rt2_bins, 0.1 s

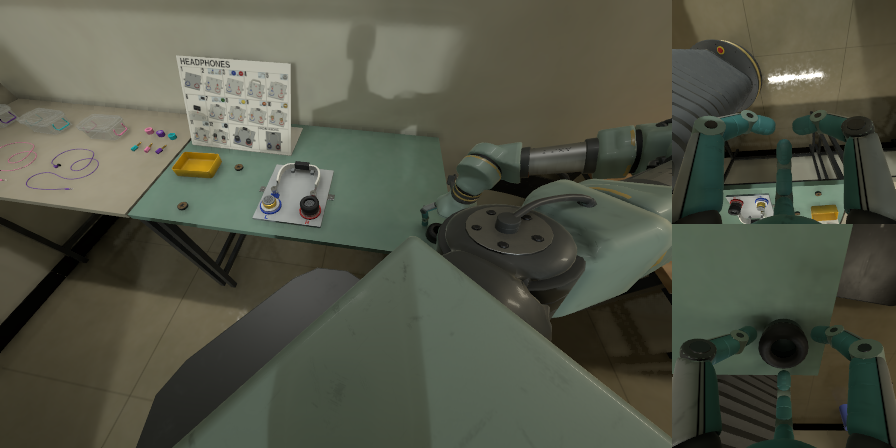R 144 -509 34, -1 0 -100, -98 -19 1, 69, tips 0 -43 147, 37 21 146, -37 21 147. L 314 369 200, 0 0 -100, 42 91 0, 22, tips 0 19 133, 17 -10 132, -17 -9 133. Base. Head -41 55. Camera 76 -48 582, 43 -37 -82, -66 -75 0

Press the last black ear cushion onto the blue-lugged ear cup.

0 128 128 128 128 128 128 130 128 128 128 128 128 128 128 128 128 128 128 128 128 128 128 215 128 128 128 128 128 128 128 128 128 128 128 128 128 128
